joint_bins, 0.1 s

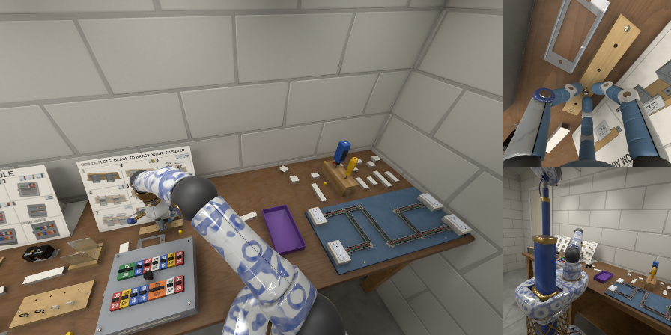R joints -36 59 3 62 -3 59 39, 540 368 911, 0 0 -100, 100 1 0, 17, tips 0 -17 147, 14 9 146, -14 8 147. Torso joints 593. Base. Camera 21 130 1624, 72 -18 -67, -25 -97 0

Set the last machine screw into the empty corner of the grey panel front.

128 128 128 128 128 128 128 26 128 130 129 126 128 128 130 126 128 128 128 128 128
